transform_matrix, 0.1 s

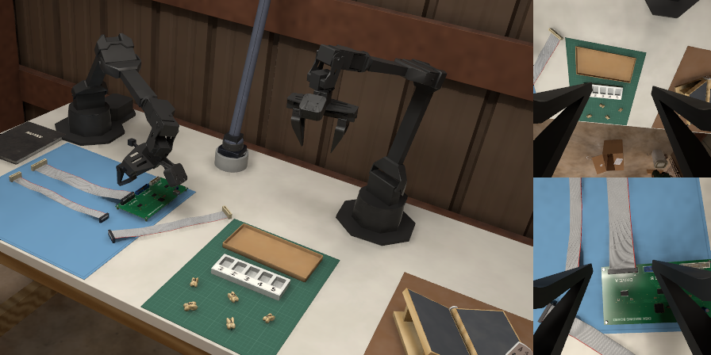R 347 -127 882, -1 -51 -86, -100 8 -3, 66. L 302 330 1101, 2 4 -100, -4 100 4, 66. Camera 1460 620 1692, -82 -28 -50, -39 92 12
right matrix: -0.090 -0.996 -0.014 0.347 -0.858 0.084 -0.507 -0.127 0.506 -0.034 -0.862 0.882; gripper: 0.066
left matrix: -0.999 -0.043 0.022 0.302 -0.042 0.998 0.039 0.330 -0.024 0.038 -0.999 1.101; gripper: 0.066

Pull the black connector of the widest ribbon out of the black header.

right matrix: -0.077 -0.997 -0.008 0.349 -0.860 0.071 -0.506 -0.125 0.505 -0.032 -0.862 0.867
